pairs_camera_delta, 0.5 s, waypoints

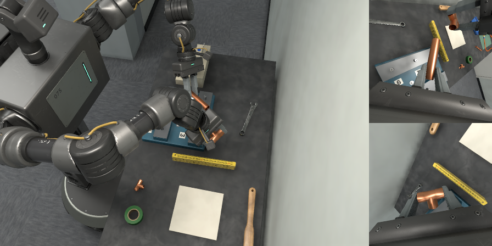R 106 47 1050, 48 36 80, -70 71 10, 58. L 27 -108 1139, 14 93 34, -72 34 -61, 21. Base. Camera 1083, -4 -53 -85

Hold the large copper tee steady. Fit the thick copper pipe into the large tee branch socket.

R: position x=-1 y=+1 z=+0 grip=-10 | L: position x=+3 y=+65 z=-33 rotation rx=-1.8 ry=-0.4 rz=+3.9 grip=-21 | base forward=+0 left=+0 turn_left=+0.0
